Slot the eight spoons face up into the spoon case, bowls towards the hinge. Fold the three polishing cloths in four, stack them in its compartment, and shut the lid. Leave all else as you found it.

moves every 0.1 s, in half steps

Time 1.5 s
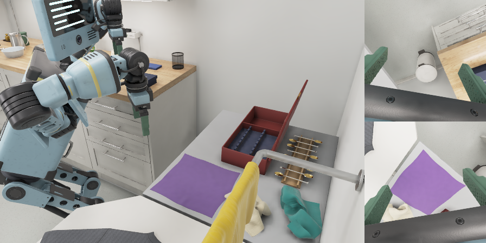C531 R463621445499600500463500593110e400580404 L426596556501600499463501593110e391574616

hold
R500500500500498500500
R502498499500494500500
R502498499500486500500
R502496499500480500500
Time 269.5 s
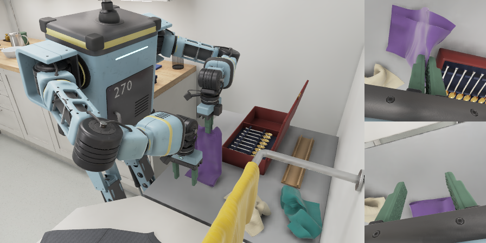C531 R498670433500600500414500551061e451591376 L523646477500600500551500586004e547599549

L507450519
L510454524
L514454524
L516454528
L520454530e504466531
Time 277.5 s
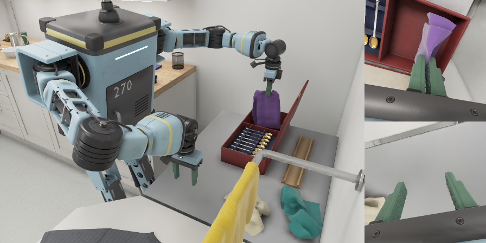C531 R498670433500600500414500551061e451591377 L598643547500600500543500590004e538586594

L487530479500504500500
L487530479498504501500
L487528478498504501500
L487528478500504500500
L487528478500504500500
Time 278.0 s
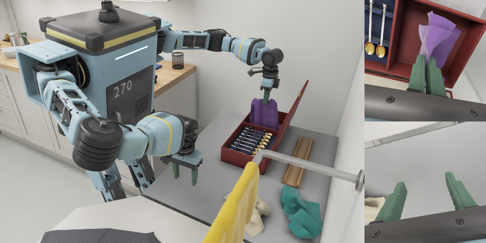C531 R498670433500600500414500551061e451591377 L595651541500600500546500589004e538589593

L485530479500504500500
L487528479500504500500
L487528478500504500500
L487528478500504500500
L488524481500504500500
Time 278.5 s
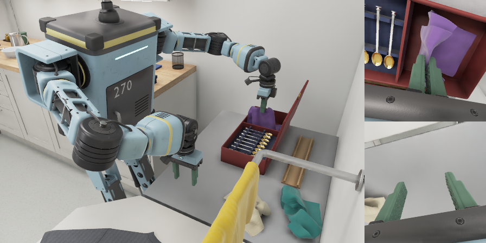C531 R498670433500600500414500551061e451591377 L591658535500600500550500587004e539593590

L490520485
L493516490500502500500
L496510493
hold
L499500498
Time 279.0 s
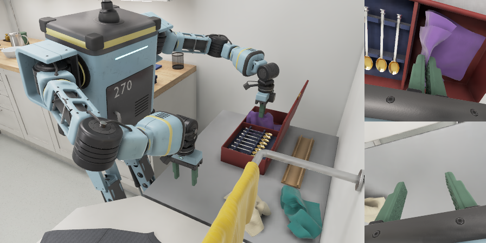C531 R498670433500600500414500551061e451591377 L590663532500600500551500586004e540595589

hold
hold
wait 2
L504502500
L507502501
L513504500
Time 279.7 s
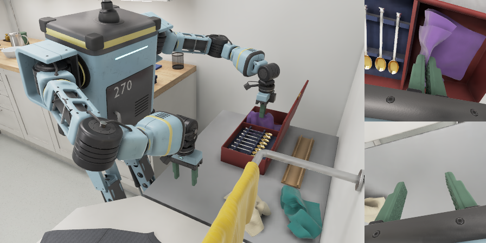C531 R498670433500600500414500551061e451591377 L590663532500600500551500586004e540595588

L518506500
L522508500
L525508501
L525510505499502498500
L522512509
